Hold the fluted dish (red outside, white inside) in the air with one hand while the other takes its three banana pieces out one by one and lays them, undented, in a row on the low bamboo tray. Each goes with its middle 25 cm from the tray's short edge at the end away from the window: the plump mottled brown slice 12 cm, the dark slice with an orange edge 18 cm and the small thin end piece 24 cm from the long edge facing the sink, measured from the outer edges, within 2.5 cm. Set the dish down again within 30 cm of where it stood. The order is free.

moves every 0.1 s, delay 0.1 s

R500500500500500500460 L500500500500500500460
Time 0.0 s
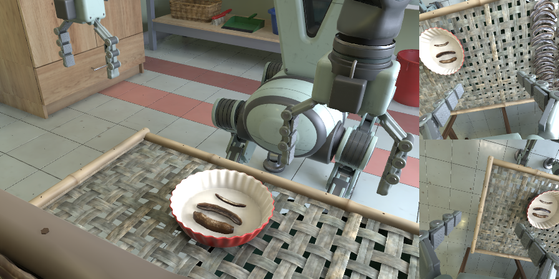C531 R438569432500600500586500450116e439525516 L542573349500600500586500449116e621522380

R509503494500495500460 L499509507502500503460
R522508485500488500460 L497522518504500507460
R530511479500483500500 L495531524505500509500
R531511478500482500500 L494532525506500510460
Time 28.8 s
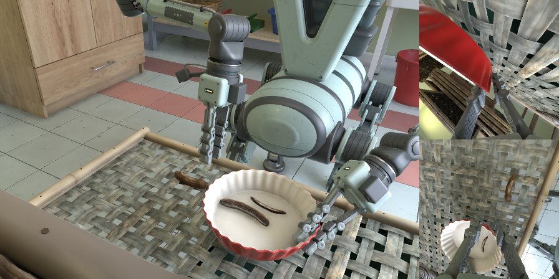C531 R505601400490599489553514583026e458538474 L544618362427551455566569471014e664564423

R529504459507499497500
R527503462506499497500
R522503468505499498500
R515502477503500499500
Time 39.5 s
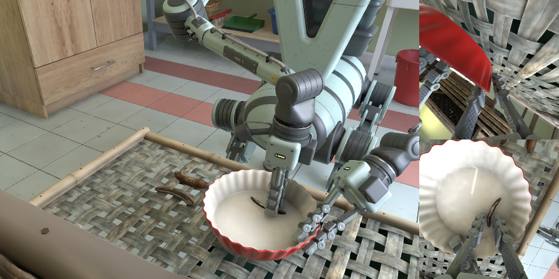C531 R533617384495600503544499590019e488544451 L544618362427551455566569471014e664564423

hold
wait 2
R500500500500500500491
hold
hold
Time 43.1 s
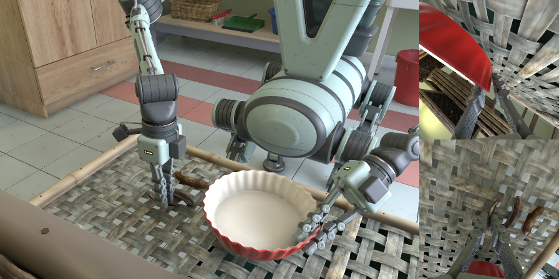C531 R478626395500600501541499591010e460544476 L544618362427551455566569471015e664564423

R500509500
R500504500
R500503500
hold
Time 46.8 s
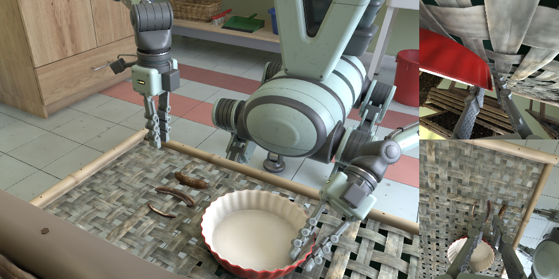C531 R474597414500600500551500586017e446532494 L544628362437556447578544454021e658571427

hold
L501500501
L506495505
L513488511
L519481516
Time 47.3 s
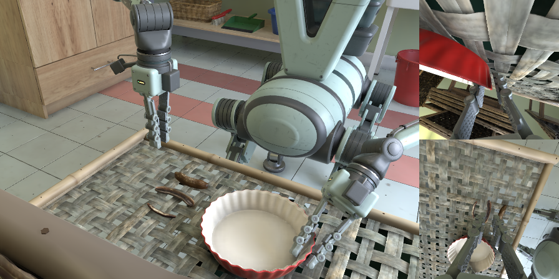C531 R474598414500600500551500586017e446533494 L547626365437557447578544455021e661569429

L523477520
L525474520e531477506
L525473517
L524471511
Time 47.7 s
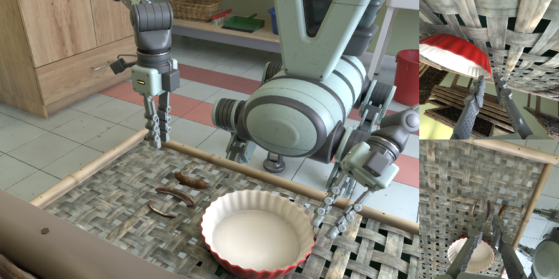C531 R474597414500600500551500586017e446532494 L558614373437557447578544455021e675559431

L522469505
L518472502
L515478501
L511483501
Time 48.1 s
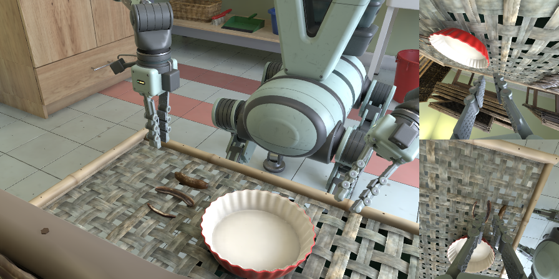C531 R474598414500600500551500586017e446532494 L566602375437557447578544455021e684547430

L508486501
L504493500
L502498499
hold
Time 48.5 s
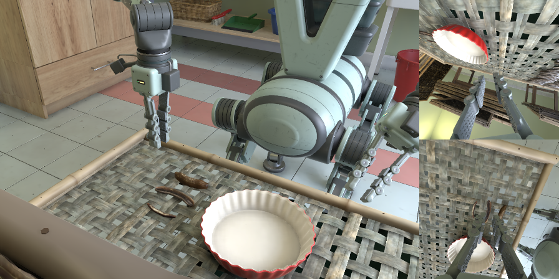C531 R474598414500600500551500586017e446532494 L569599375437557447578544455021e686542430

hold
hold
hold
hold
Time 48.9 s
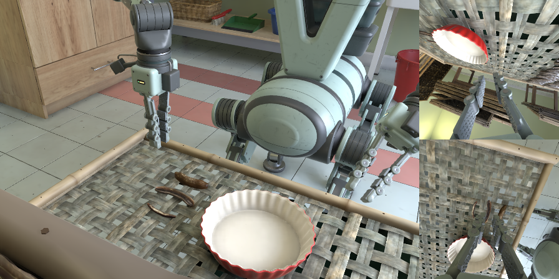C531 R474597414500600500551500586017e446532494 L569599375437557447578544455021e686542430

hold
hold
hold
hold
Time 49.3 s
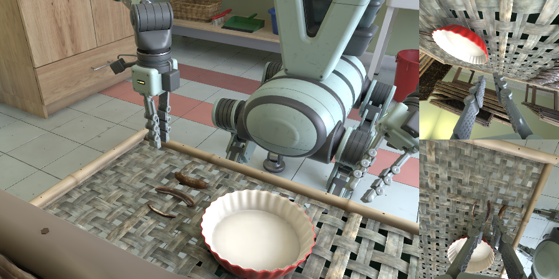C531 R474597414500600500551500586017e446532494 L569599375437557447578544455021e686542430

done
